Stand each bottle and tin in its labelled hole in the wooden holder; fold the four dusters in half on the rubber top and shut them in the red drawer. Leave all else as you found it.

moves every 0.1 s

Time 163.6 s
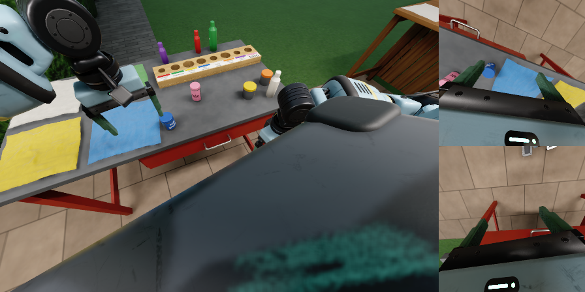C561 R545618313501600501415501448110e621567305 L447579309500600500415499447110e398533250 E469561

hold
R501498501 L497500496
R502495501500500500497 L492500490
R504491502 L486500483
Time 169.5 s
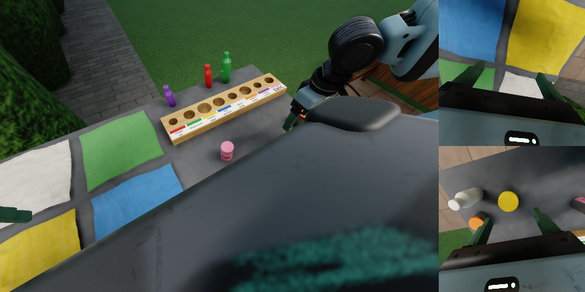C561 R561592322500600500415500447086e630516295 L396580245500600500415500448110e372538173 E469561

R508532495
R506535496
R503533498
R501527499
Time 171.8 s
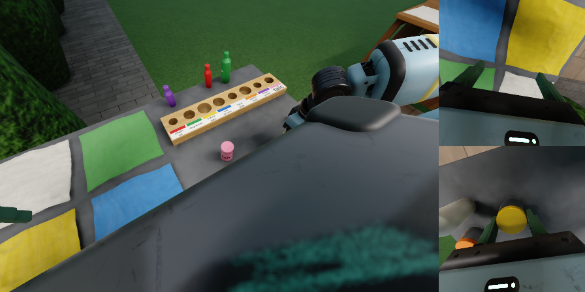C561 R564613321500600501415500448057e630524299 L396580245500600500415500448110e372538172 E469561

hold
R500500500
hold
R500498500
R500492500
R500483501
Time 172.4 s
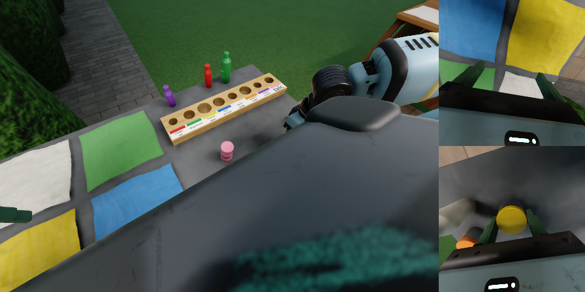C561 R564612320500600500414500448057e630522299 L396580245500600500415500448110e372538172 E469561

R499474501499500500500
R496467502
R485471507
R475478513
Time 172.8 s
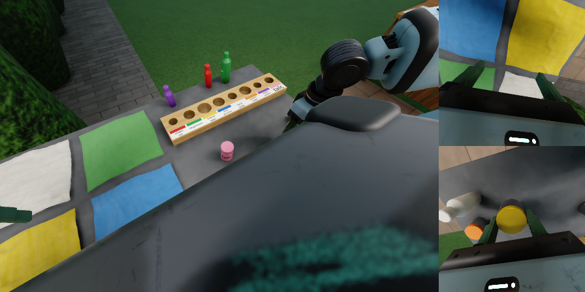C561 R563600321500600500415500448057e630520297 L396580245500600500415500448110e372538173 E469561

R473487515
R477495512e486582524
R478498511501500500500e478570522
R476498511e473550522
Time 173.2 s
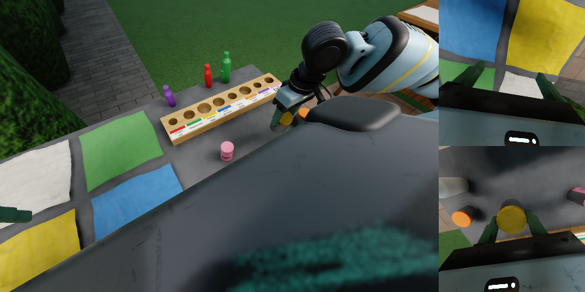C561 R550595327500600499414499448057e624551308 L396580245500600500415500448110e372538172 E469561

R469500514e464541526
R462500518e458528530
R458499520e457513530
R458499520e459501527
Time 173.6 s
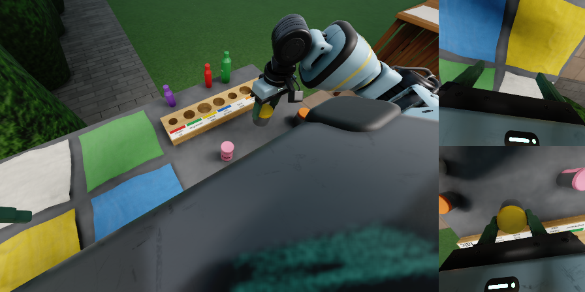C561 R535595334500600499414500448057e606564320 L396580245500600500415500448110e372538172 E469561

R458499520e461494525
R458499520e463489523
R458499520e464485520
R458498521e462486517
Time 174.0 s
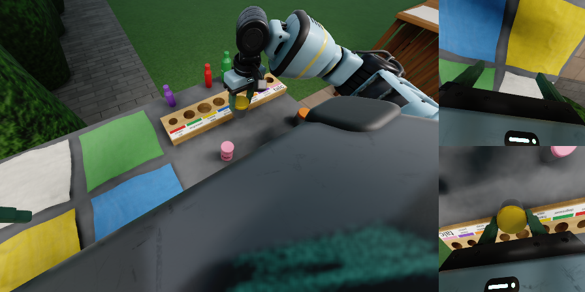C561 R518595342501600499414500448057e589559330 L396580245500600500415500448110e372538172 E469561

R458499521e459493514
R457499520e458497511
R457499520e458491509
R458499520e459488507
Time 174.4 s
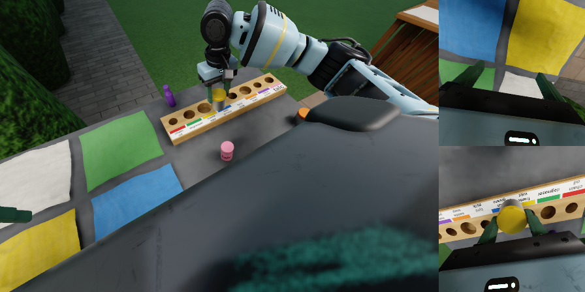C561 R497594352501600499414500448057e570556336 L396580245500600500415500448110e372538173 E469561

R466504517
R474510512
R486513507
R496514502
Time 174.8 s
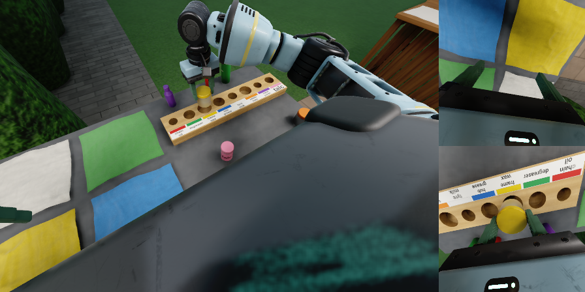C561 R485598358500600499414500448057e558555336 L396580245500600500415500448110e372538172 E469561

R500510500
hold
hold
hold
R500500499
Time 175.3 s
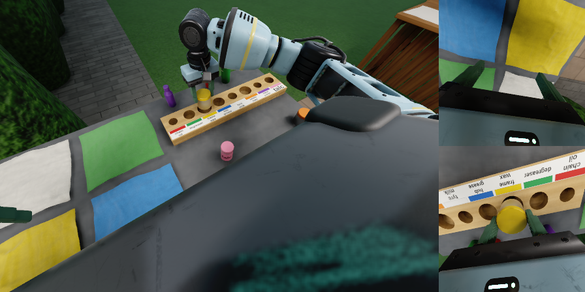C561 R485600358500600499414500448057e558557336 L396580245500600500415500448110e372538172 E469561

R499502498
R499503498
R499504499
R499504500
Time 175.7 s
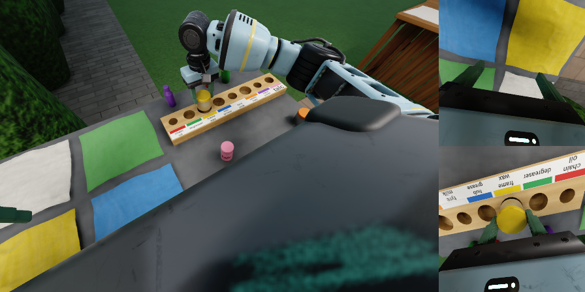C561 R485602357500600499414500448057e558557336 L396580245500600500415500448110e372538172 E469561

R500505500
R500505499
R501506499
R500505500
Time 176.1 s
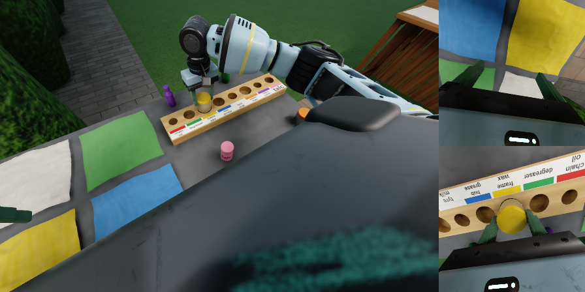C561 R485604357500600499414500448057e558558335 L396580245500600500415500448110e372538172 E469561

R500505500
R500505500
R500505500
R500505500
